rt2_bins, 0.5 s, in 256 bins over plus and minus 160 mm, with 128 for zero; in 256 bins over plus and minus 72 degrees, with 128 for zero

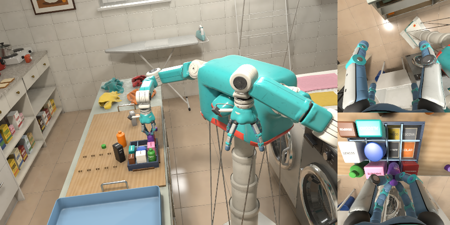R 350 -350 143, 1 0 -100, -97 -26 -1, 13, tips 0 -12 123, 13 0 123, 0 14 123, -14 0 123. L 327 321 422, 0 0 -100, 0 -100 0, 126, tips 0 73 123, 73 0 123, 0 -73 123, -73 0 123. Base. Camera 935 913 996, -44 -76 -47, -83 55 -12

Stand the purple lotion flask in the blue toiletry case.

0 128 128 118 127 129 127 255 128 128 128 128 128 129 128 128 128 128 128 129 128 128 128 128 128 128 0 128 128 128 128 128 128 128 128 128 128 128 128 128 128 128
